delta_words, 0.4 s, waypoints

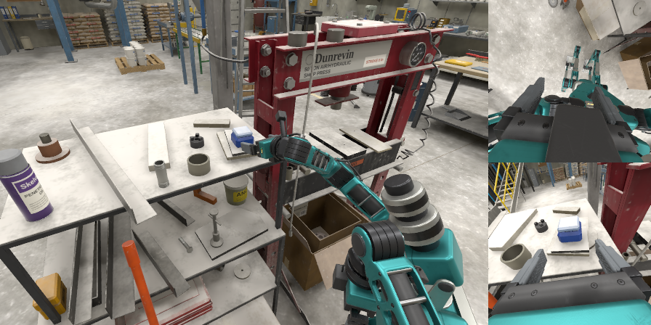R 44 429 757, -44 35 83, 88 0 47, 94. L 209 550 282, 0 100 0, 30 0 96, 94. Camera 912, 0 56 83, 100 1 0

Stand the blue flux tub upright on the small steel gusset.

R right 5 down 1 near 9 tipaway 0 L right 0
